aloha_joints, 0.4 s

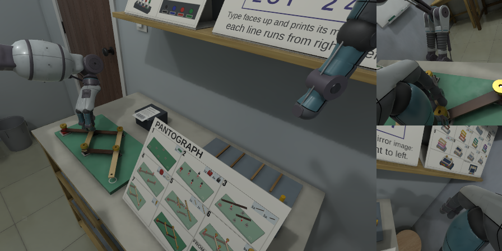R joints 149 38 -81 117 -92 115 -78, 590 -99 522, 0 -1 -100, 87 -50 0, 119, tips 21 -14 152, 30 130 154, 6 130 155. L joints 104 95 -93 87 122 -95 -129, 412 693 69, 2 -1 -100, 46 89 0, 16, tips 22 -40 153, 34 -76 155, 9 -77 154. Torso joints 436. Base. Camera 334 -136 609, 48 66 -58, 83 -56 6
[1.812, 1.658, -1.624, 1.521, 2.130, -1.666, -2.247, 0.14, 0.022, -0.040, 0.153, 0.034, -0.076, 0.155, 0.009, -0.077, 0.154, 2.596, 0.666, -1.418, 2.038, -1.600, 2.007, -1.361, 1.00, 0.021, -0.014, 0.152, 0.030, 0.130, 0.154, 0.006, 0.130, 0.155, 0.436, 0.000, 0.000, 0.000]

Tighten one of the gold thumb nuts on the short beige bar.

[1.784, 1.594, -1.579, 1.564, 1.924, -1.844, -2.568, 0.02, 0.022, -0.048, 0.151, 0.033, -0.071, 0.153, 0.009, -0.073, 0.152, 2.596, 0.666, -1.418, 2.038, -1.598, 2.007, -1.360, 1.00, 0.021, -0.014, 0.152, 0.030, 0.130, 0.154, 0.006, 0.130, 0.155, 0.436, 0.000, 0.000, 0.000]
